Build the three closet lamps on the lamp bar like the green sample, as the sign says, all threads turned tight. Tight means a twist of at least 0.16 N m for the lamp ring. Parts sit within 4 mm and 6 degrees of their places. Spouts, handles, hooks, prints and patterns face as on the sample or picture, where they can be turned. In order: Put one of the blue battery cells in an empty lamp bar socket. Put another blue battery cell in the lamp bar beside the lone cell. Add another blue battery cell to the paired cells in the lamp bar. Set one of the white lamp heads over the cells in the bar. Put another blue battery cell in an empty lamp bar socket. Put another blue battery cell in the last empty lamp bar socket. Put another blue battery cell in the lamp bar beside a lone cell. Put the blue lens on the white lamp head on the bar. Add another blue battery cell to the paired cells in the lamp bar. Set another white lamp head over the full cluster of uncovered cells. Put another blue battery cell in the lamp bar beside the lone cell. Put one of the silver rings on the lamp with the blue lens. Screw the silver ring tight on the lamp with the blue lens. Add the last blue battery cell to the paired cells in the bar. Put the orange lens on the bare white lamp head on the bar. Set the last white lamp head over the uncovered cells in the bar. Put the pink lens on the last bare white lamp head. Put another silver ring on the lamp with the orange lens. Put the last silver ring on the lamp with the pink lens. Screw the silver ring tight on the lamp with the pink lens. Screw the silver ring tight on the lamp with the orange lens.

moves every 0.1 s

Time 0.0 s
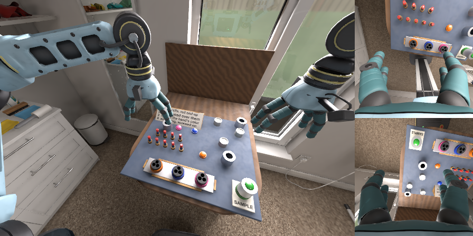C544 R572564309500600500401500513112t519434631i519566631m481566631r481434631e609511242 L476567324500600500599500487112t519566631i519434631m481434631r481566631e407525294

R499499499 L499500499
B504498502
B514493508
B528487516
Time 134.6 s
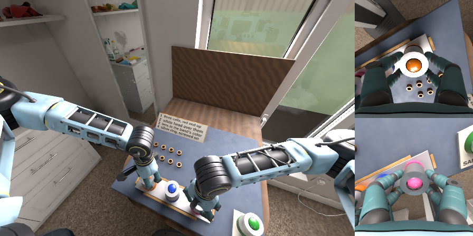C544 R518626278500600500569500428040t519473631i519529631m481528631r481474631e593562285 L470626298493600495436499576040t519528631i519472631m481474631r481526631e406537298

R501500499500548500500 L500500499500550500500
R501500499500567500500 L500500499500569500500i501517496m501516496r501484496e505496502
R501500499499573500500 L500500499500576500500i501517496m501515496r501484496
R501500499499575500500 L500500499500578500500t499490498i501517496m501516496r501484496
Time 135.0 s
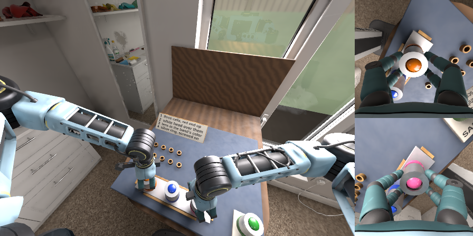C544 R518627278500600500515500401040t519473631i519529631m481528631r481474631e594566284 L470626298491600500493500600040t519527631i519471631m481473631r481526631e407537298

R501500499500575500500 L500500499500579500500i501517496m501516496r501485496e500495498
R500500498500576500500 L500500499500579500500i501517496m501516496r501485496
R500500498500575500500 L499500500501579500500i501517496m501516496r501485496e489505494
R500500498500575501500 L499500500501579500500i501517496m501516496r501485496
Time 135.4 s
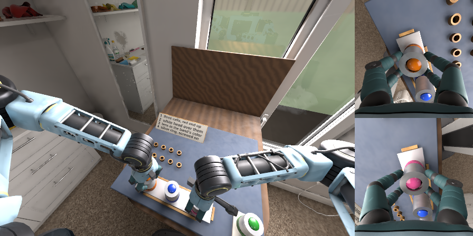C544 R518626278500600500434500424040t519473631i519529631m481527631r481474631e594570283 L470626297494600506574500568040t519527631i519471631m481473631r481525631e406536297

R500500498500575501500 L499501500501579499500i501518496m501517496r501485496e480515490
R499500498500576501500 L499501501500579500500i501518495m501517495r501485495
R499500498500576500500 L500500501500579500500i501518496m501517496r501485496e481517490
R499500498500576500500 L500500502501578500500i501518495m501517495r501485495
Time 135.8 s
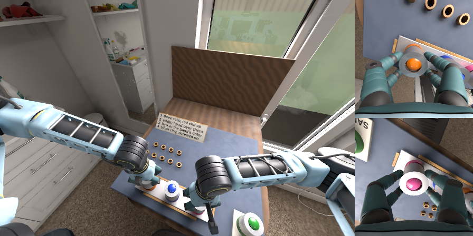C544 R518626279500600501401500490040t519472631i519529631m481527631r481474631e594575281 L470626297500600508600500496040t519527631i519471631m481473631r481525631e400539294

R499500499500575501500 L500500502500578499500i501518496m501517496r501485496
R499500499500575501500e499515494 L500500502500579499500i501518495m501517495r501485496e487509491
R499500499500575501500 L501500502500579499500i501518495m501517495r501485495
R499500499500575501500 L501500502500579499500i501518495m501517495r501485495
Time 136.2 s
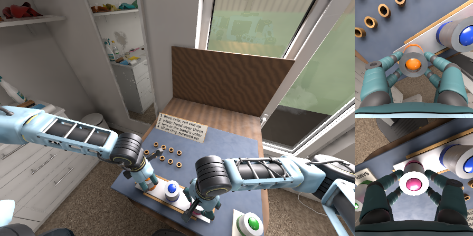C544 R519627278501600500435500576040t519472631i519529631m481527631r481474631e594580279 L469626298507600504551500414039t519527631i519471631m481473631r481525631e395543291

R498500499501575500500e498508498 L502500502500579499500i501518496m501516496r501485496
R499500499501576500500e498505499 L503500501500578499500i501517496m501516496r501485496
R498500500501576500500e498499502 L503500501500578499500i501517496m501516496r501484496
R499500500500576501500e499500500 L503500500500579499500i501517496m501516496r501484496
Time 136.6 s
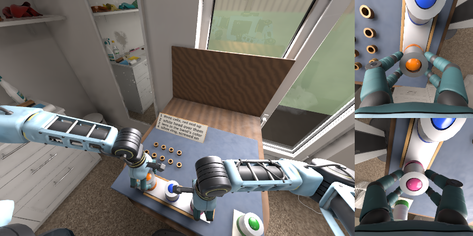C544 R519627278501600500515500599040t519472631i519529631m481527631r481474631e594583278 L469626298508600496465499406039t519527631i519472631m481473631r481526631e395543291

R499499500500571501500 L503500500500575500500i501516496m501516496r501484496
R499499500501551500500 L503500499500554500500i501516496m501516496r501484496
R499499500501528500500 L503500499500530500500i501516496m501516496r501484495
Li501516496m501515496r501484495
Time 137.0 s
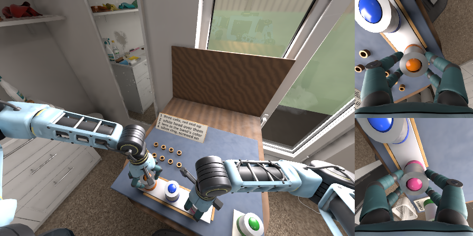C544 R518627278500600500572500570040t519472631i519529631m481527631r481474631e593584277 L469626298504600492415499448039t519528631i519472631m481474631r481527631e398542293

Ri501483496m501484496r501516496 Li501516496m501515496r501484495
Ri501483496m501484496r501516496 Li501516496m501515496r501483495
Ri501483496m501484496r501516496 Li501515496m501515496r501483495
R500500500500499500500t500506499i501491498m501492498r501508498 L501500499t500494499i501508498m501508498r501492498
R500500500500497500500t500499500i500499500m500499500r500499500 L501500499500498499500t500499500i500500501m500499500r500501500
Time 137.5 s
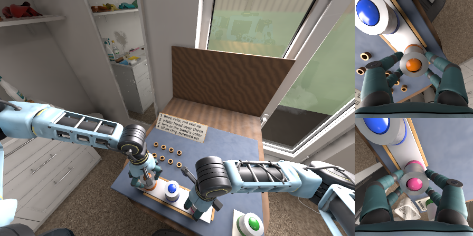C544 R518627278500600500573500568041t519472631i519529631m481528631r481473631e593584277 L470626298504600492413499451040t519529631i519472631m481474631r481527631e398542293

R500500499500489500500t500498500i500502500m500502500r500498500 L500500499502490501500t500502500i500498500m500498500r500502500
R500499499500478500500t500496500i500504500m500504500r500496500 L501500499506478504500t500504500i500496500m500496500r500504500
R500499499500462500500t500495500i500506500m500506500r500493500 L501499498507463505500t500506500i500494500m500493500r500507500e508494505
R500499500500445501500t500495500i500505500m500506500r500493500 L501499498506447505500t500506500i500494500m500492500r500507500
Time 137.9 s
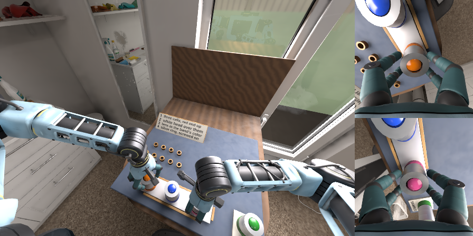C544 R518627278500600500552500586050t519467631i519534631m481532631r481468631e593583277 L470626298501600498430500429050t519534631i519467631m481469631r481532631e399541294

R500500500500433501500i500502500m500504500r500496500 L500499497503436503500t500502500i500497500m500495500
R500500500500426500500t500499500m500502500e504481508 L500500497501429501500m500498500r500502500
R500500500501425500500 L500499498500427500500r500499500
R500499500500424500500 L500499499500427500500r500499500e499503500
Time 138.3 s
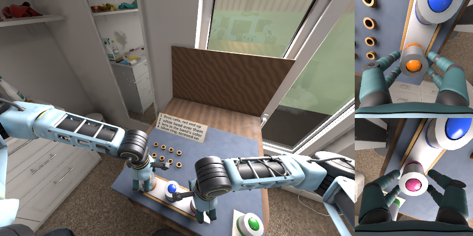C544 R518627278500600500472500596053t519465631i519535631m481535631r481466631e594578280 L470626298500600500501500400053t519535631i519465631m481465631r481535631e399542294

R500500499500424500500 L500500499500427500500
R501500499500424500500 L501500499500427500500
R501500499500424500500 L501500499501427500500e498503500
R501499499500424500500 L500499499501427500500
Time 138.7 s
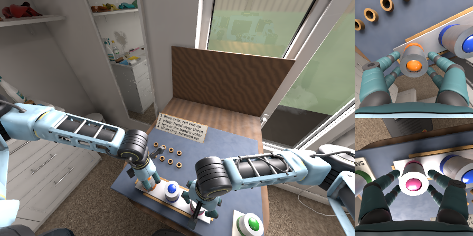C544 R518627278500600500409500541053t519465631i519535631m481535631r481466631e594573281 L470626298500600500575500434053t519535631i519465631m481465631r481535631e399543294

R500499499500423500500 L500499498500427500500
R500499499500423500500 L500500498500427500500e499503500
R500500499500423500500 L500500499500427500500
R500500499500424500500 L500500499500427500500
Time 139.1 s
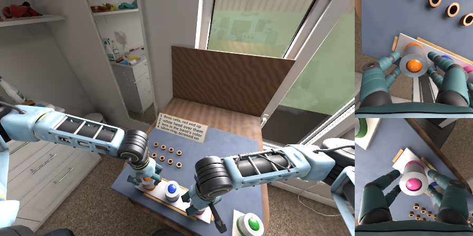C544 R518627278500600500410500456053t519465631i519535631m481535631r481466631e594568283 L470627297500600500599500511053t519535631i519465631m481465631r481535631e398544294

R500500499500424500500e498484505 L501499499500427500500e499503500
R500500499500424500500 L500500499500427500500
R500499499500424500500 L500499499500427501500
R501499499500424500500 L500500499500427501500e500503501
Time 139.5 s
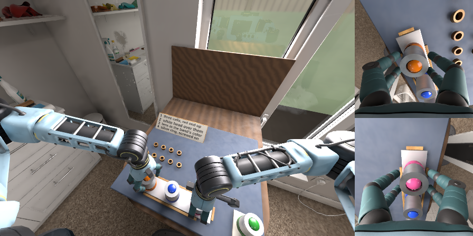C544 R518627278500600500476500403053t519465631i519535631m481535631r481466631e594563284 L469626297500600500559500581053t519535631i519465631m481465631r481535631e398546294

R501499499500424500500 L501499499500427500500
R501500499500424500500 L501500499500428500500
R500500499501424500500 L500500499500428500500e498504499
R500500499501423500500 L500500499500427500500
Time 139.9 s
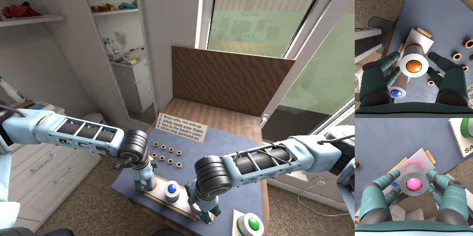C544 R518627278500600500558500419053t519465631i519535631m481535631r481466631e593559285 L469626297500600500480500598053t519535631i519465631m481465631r481535631e397547294

R500500499500436500500 L500499499500427500500
R500499499500460500500 L501499499500427500500e499503500
R500499499500482500500 L501500499500440500500
L500500499500462500500
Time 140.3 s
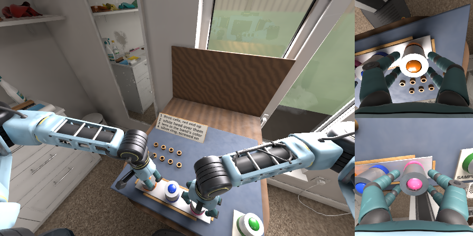C544 R518627278500600500588500453053t519465631i519535631m481535631r481466631e593557286 L470626297500600500418500557053t519535631i519465631m481465631r481535631e397548293

L500500499500482500500
hold
hold
hold
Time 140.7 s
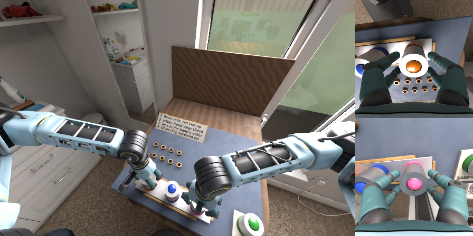C544 R518627278500600500589500454053t519465631i519535631m481535631r481466631e592557286 L470627297500600500412500548053t519535631i519465631m481465631r481535631e397549293

R501500499500502500500t500505500i500494500m500495500r500505500 L501499499500502500500t500495500i500505500m500505500r500495500
R501500499500506500500i500490500 L501499499500506500500
R501500499500516500500i500495500m500495500r500505500 L500499499500516500500t500495500i500505500m500505500r500495500
R500500499500528500500t500504500i500495500m500495500r500505500 L500500499500529500500t500495500i500505500m500505500r500495500
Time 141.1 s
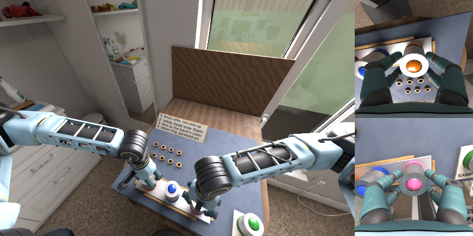C544 R518627278500600500583500445042t519470631i519529631m481530631r481470631e593558285 L470626297500600500418500557044t519530631i519470631m481470631r481530631e397549293

R500500499500546500500t500504500i500501500m500495500r500505500 L500500499500546500500t500495500i500505500m500505500r500495500e502496501
R500500499500561500500t500502500i500499500m500498500r500501500e503508498 L500500499500559500500t500499500i500503500m500502500r500497500
R500500499500571500500t500503500i500493499m500494499r500507499 L501500499500568500500t500496499i500508498m500508498r500491498
R500500499500575500500t500507499i500485497m500487497r500513497 L501500499500571500500t500492498i500515496m500515496r500485496
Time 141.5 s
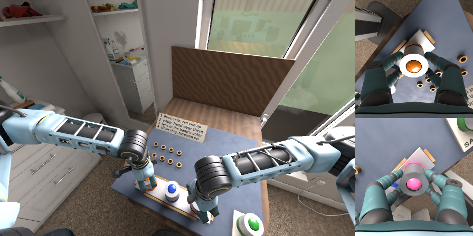C544 R518627278500600500531499405040t519472631i519528631m481529631r481472631e593560285 L469627297500600499470501595040t519528631i519472631m481472631r481528631e397547294

R500500499500576500500t500510497i500481495m500482495r500517495 L501500499500573500500t500490497i500517495m500517495r500483495
R500500499500576500500i500483495e502510497 L500499499501573500500m500516496e501495500
R500500499500576500500i500483495 L500499499501573500500
R500499499500576500500m500484496 L500499499500573500500
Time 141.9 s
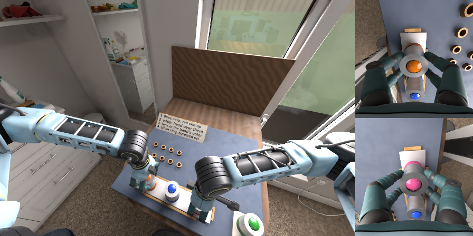C544 R518627278500600500447500415038t519473630i519527631m481527631r481473631e594564284 L469626297500600500550500586038t519527630i519473631m481473631r481527631e398546294

R500499499500576500500 L500499499500573500500e503494501
R500499499500576500500 L500499499500573500500
R500499499500576500500 L501499499500573499500
R500499500500576499500 L500499499500573500500
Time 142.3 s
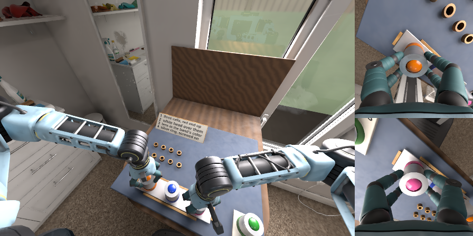C544 R518627278500600500401500485038t519473630i519527631m481527631r481472631e594568283 L470627297500600500598500521038t519527630i519473631m481473631r481527631e398545294

R500499500500576499500 L500499499500573500500e503495501
R500499499500576500500 L500499499501573500500
R500499499500576500500e501511496 L500499499500573499500
R500499499500576500500 L500499499500573499500
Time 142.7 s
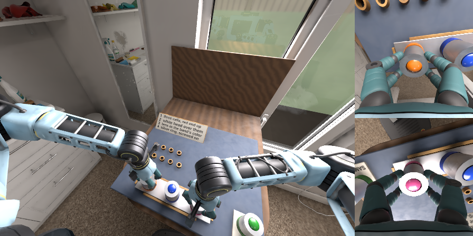C544 R518627278500600500425500566038t519473630i519527631m481527631r481472631e594573281 L469627297500600500581500442038t519527630i519473631m481473631r481527631e399543294

R500499499500576500500 L500499499500573500500e501495500
R500499499500576500500 L500499499500574500500
R501499499500576500500 L501499499500574500500
R500499499500576500500 L500499499500573500500e501495500
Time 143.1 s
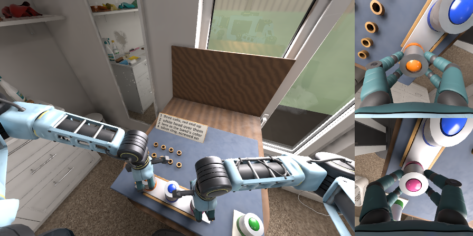C544 R518627278500600500502500600038t519473630i519527631m481527631r481472631e594578279 L470627297500600500511500401038t519527630i519473631m481473631r481527631e399542294

R500499499500576500500 L500499499500573500500
R500499499500573500500 L500499499500573500500
R500499499500552500500 L500499499500573500500e501495500
R500499499500529500500 L500499499500569500500
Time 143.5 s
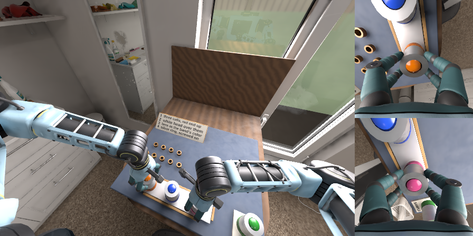C544 R518627278500600500569500573038t519473630i519527631m481527631r481472631e593584277 L469627297500600500434501425038t519527630i519473631m481473631r481527631e399541294

L500499499500550500500
hold
hold
L500499499500503500500
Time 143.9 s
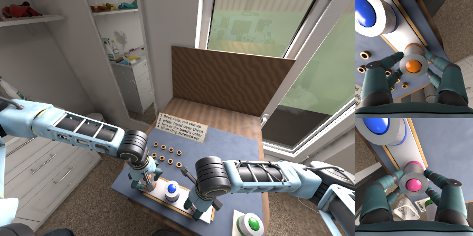C544 R518627278500600500572500569038t519473630i519527631m481527631r481472631e593585276 L469627297501600500413501451038t519527630i519473631m481473631r481527631e400540294

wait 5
R500498499
hold
hold
R500498499500498500500t500505499i500492498m500492498r500508498 L501499499500498500500t500496499i500508498m500508498r500492498
R500499499500494500500t500501500i500501500m500500499r500501500 L501499499500494500500t500499500i500501500m500499500r500501500
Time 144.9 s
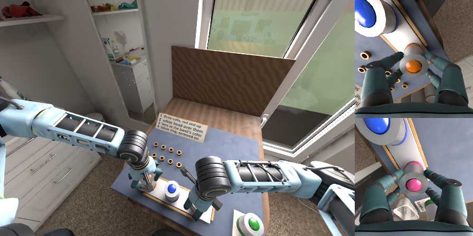C544 R518627278500600500572500570038t519472630i519527631m481527631r481472631e593585277 L470627297501600500413501451038t519528630i519473631m481473631r481528631e400540294

R500499499500484500500t500498500i500502500m500502500r500498500 L501499499500484500500t500502500i500498500m500498500r500502500
R500499499500471500500t500496500i500504500m500504500r500496500e502490504 L501500499500471501500t500504500i500496500m500496500r500504500
R500499500500454500500t500494500i500506500m500506500r500494500 L500500499500453501500t500506500i500494500m500494500r500505500
R500499500500439501500t500494500i500506500m500506500 L500500499500438500500t499506500i500494500r500505500e499502500
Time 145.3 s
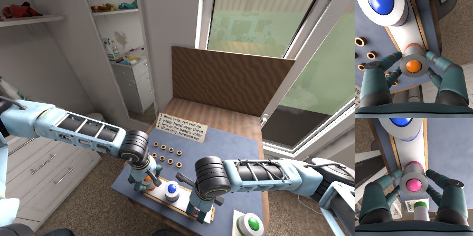C544 R518627278500600500542500591048t519468630i519532631m481532631r481467631e593582278 L470627298500600500436500423048t519533630i519468631m481468631r481532631e400541295

R501500499500430500500t499497500i500504500m500504500r500497500 L500500499500428500500t499503500i500496500r500504500
R500500499500426500500 L500499499500424500500r500502500
R501500499500425500500t500500501 L500499498500422500500e500503500
R500499499500424500500t500500501 L500499498500422500500
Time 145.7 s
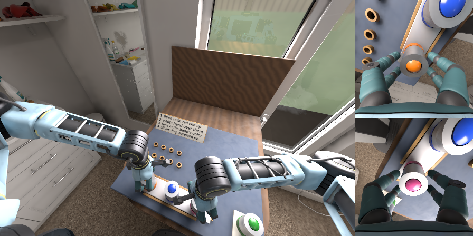C544 R518627278500600500461500592053t519466631i519535631m481535631r481466631e594577280 L470627298500600500517500401052t518535630i519466631m481466631r481535631e400542295

R501499499500424500500 L500500499500422500500
R500500499500424500500 L500500499500422500500
R500500499500424500500e500483506 L500499499501422500500e498504499
R500500499500424500500 L501499499501422500500
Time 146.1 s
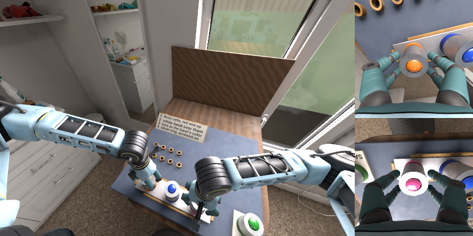C544 R518627278500600500404500530053t519466631i519535631m481535631r481466631e594572282 L470627297500600500587500451053t518535630i519466631m481466631r481535631e399544294

R500499499500424500500 L501499499500423500500
R501499499500424500500 L501500499500423500500e499505500
R501499499500424500500 L500500499500422500500
R500499499500424500500 L500500499500422501500e500502501
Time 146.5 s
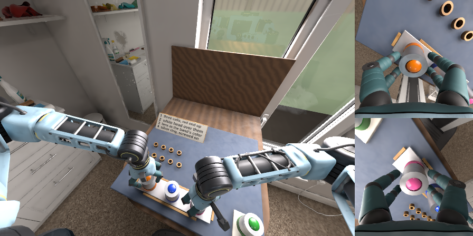C544 R518627278500600500416500446053t519466631i519535631m481535631r481466631e594567283 L470627297500600500593500537053t518535630i519466631m481466631r481535631e398545294

R500500499500424500500 L500499499500422500500
R500500499500424500500 L500499499500422500500
R500500499500424500500 L500500499500422500500e500503500
R500499499501424500500 L500500499500422500500
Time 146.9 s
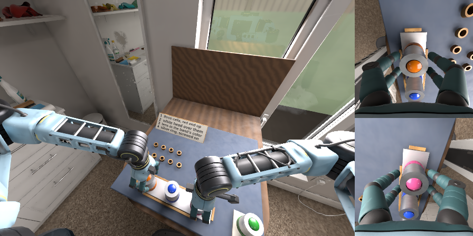C544 R518627278500600500487500401053t519466631i519535631m481535631r481466631e594563284 L470627297500600500530500595053t518535630i519466631m481466631r481535631e397547294

R500499499501424500500 L501500499500422500500
R501500499500424500500 L501499499500422500500
R501500499500424500500e498486503 L501499499500423500500e499505500
R501500499500428500500 L500500499500427500500
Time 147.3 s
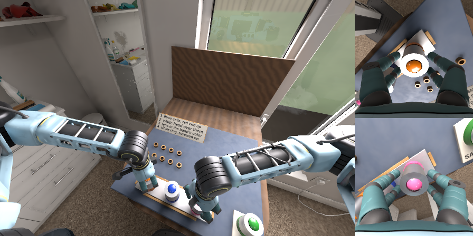C544 R518627278500600500567500426053t519466631i519535631m481535631r481466631e593559285 L470627297500600500445500583053t518535630i519466631m481466631r481535631e397549294

R500499499501448500500 L500500499500447500500
hold
R500499499500490500500 L500499499500489500500
hold
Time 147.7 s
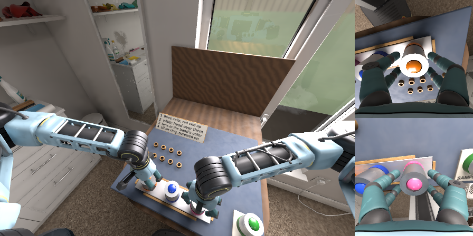C544 R518627278500600500588500453053t519466631i519535631m481535631r481466631e592557286 L470627298500600500419500559053t518535630i519466631m481466631r481535631e397549293

hold
hold
R500500499500502500500t500505500i500495500m500495500r500505500 L500500499500502500500t500495500i500505500m500505500r500495500
R500500499500505500500 L500500499500506500500
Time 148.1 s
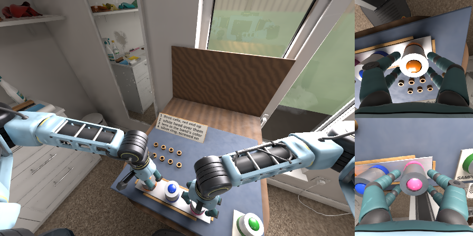C544 R518627278500600500588500452049t519468631i519533631m481533631r481467631e592557286 L470627298500600500420500559049t518532630i519467631m481467631r481533631e397549293

R500500499500516500500t500505500r500505500 L500500499500516500500
R501500499500529500500t500505500i500495500m500495500r500505500 L501500499500529500500t500496500i500505500m500505500r500495500e503495502
R501500499500547500500t500505500i500495500m500499500r500505500 L501500499500547500500t500501500i500505500m500504500r500495500
R501500499500561500500i500499500m500501500 L501499499500562500500i500500501m500505500
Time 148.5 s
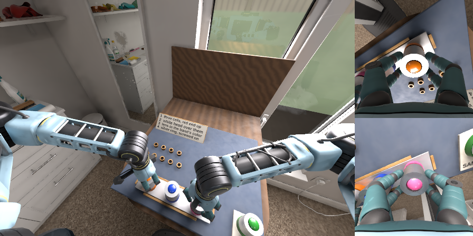C544 R518627278500600500565500424040t519473632i519529631m481530631r481472631e593558285 L470627298500600500446500584043t518530631i519471631m481472631r481529631e397549294

R500500499500570500500t500504499i500495499m500494499r500506499 L501499499500572500500t500497500i500505499r500495499
R500500499500574500500t500508497i500488497m500486497r500512497 L500499499500576500500t500492499i500512498m500510498r500489498e503495501
R500500498500575500500t500511497i500482496m500481496r500516496e500510498 L500500499501578500500t500488498i500518495m500516496r500484496
R500500498500576500500 L500500499501578500500
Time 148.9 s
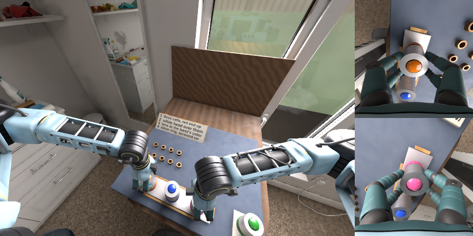C544 R518627278500600500488500401038t519474631i519528631m481528631r481473631e594562284 L470627297500600500529500596040t519528631i519472631m481473631r481527631e398547294

R500500499500576500500r500515496 L500499499501578500500
R500500499500576499500m500485497 L500499499500578500500e502495501
R500500499500576500500i500485496m500485496 L500499499500578500500
R500500499500576500500 L500499500500578500500
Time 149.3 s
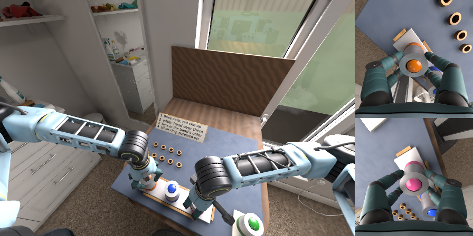C544 R518627278500600500416500445037t519474631i519528631m481528631r481473631e594566284 L470627297500600500592500538040t519528631i519472631m481473631r481527631e398545294

R500500500500576500500 L500499500500578500500e502494501
R500500500500576500500 L500499500500578500500
R499499500500576500500 L501499500500578500500
R500500500500577500500 L501499500500578499500e501494500
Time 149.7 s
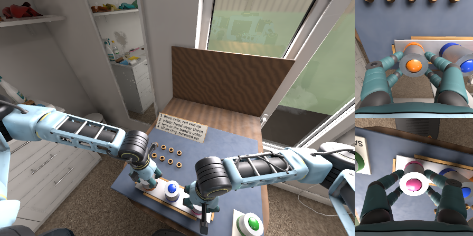C544 R518627278500600500404500528038t519474631i519527631m481528631r481473631e594571282 L470627298500600500588500452040t519528631i519472631m481473631r481526631e399544295

R500499500500577500500e500513496 L501499500500578499500
R500500500500576500500 L501499500500578499500
R500500500500576500500 L501499499500578500500
R500500500500576500500 L502499499500577500500e504495502
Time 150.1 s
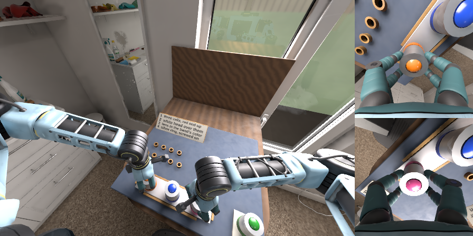C544 R518627278500600500460500592037t519474631i519527631m481528631r481473631e595576281 L469627298500600500518500402040t519528631i519472631m481473631r481527631e399542295

R500499500500576500500 L502499499500577500500
R500499500500576500500 L502499499500578500500
R500499500501576500500 L502499499500578500500e503494501
R500499500501572500500e498515494 L502499498500574500500
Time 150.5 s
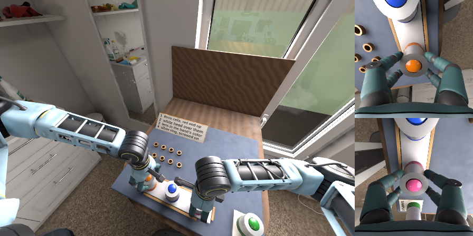C544 R518627278500600500544500590037t519474631i519527631m481528630r481473631e594582278 L470627298500600500436500424039t519528631i519472631m481474631r481527631e400541295

R500499499501552500500 L502499498500553500500
R501499500500529500500 L501499498500530500500
hold
hold
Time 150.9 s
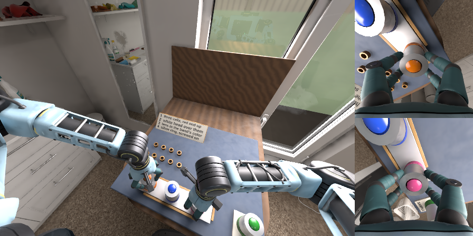C544 R518627278500600499573500569037t519473631i519527631m481528630r481473631e594584277 L470627298500600500412500452039t519528631i519472631m481474631r481527631e401540295

hold
hold
R500499499501497500500t500505499i500493499m500493499r500509498 L501499499499497500500t500495499i500508498m500508498r500493498
R500499499501494500500t500501500i500501500m500501500r500501500 L501500499499494500500t500499500i500499500m500499500r500499500
R500499499501483500500t500498500i500502500m500502500r500498500 L500500500500483500500t500502500i500498500m500498500r500502500
